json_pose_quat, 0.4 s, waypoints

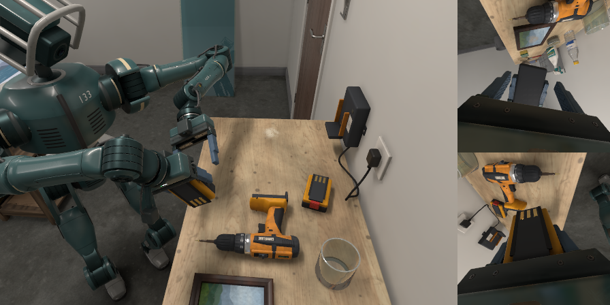R 549 132 216, -9 62 -78, -59 -67 -46, 72. L 507 176 213, 81 -45 -38, 59 66 46, 89. Camera 962 -82 695, -60 47 -65, 64 77 -3
{"right": {"position": [0.549, 0.132, 0.216], "rotation": [0.298, -0.902, 0.279, 0.142], "gripper": 0.072}, "left": {"position": [0.507, 0.176, 0.213], "rotation": [0.558, 0.410, 0.721, 0.005], "gripper": 0.089}}

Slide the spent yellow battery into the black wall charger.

{"right": {"position": [0.549, 0.132, 0.217], "rotation": [0.299, -0.902, 0.279, 0.141], "gripper": 0.062}, "left": {"position": [0.553, 0.144, 0.193], "rotation": [0.560, 0.410, 0.720, 0.006]}}
